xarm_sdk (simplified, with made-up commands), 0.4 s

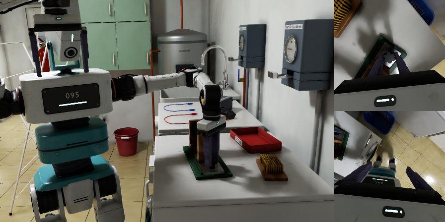R 302 -43 427, 0 0 -100, 0 -100 0, 128. L 414 437 56, 0 0 -100, 39 -92 0, 41. Base. Camera 1273 -183 533, -86 44 -26, 46 89 -3
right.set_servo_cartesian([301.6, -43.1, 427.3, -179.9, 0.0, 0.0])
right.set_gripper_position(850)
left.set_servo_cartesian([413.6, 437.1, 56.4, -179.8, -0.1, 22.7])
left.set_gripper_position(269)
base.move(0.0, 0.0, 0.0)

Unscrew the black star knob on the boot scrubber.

right.set_servo_cartesian([301.6, -43.2, 427.4, -179.9, 0.0, 0.0])
left.set_servo_cartesian([413.6, 437.1, 60.4, -179.8, 0.0, 47.5])
left.set_gripper_position(205)
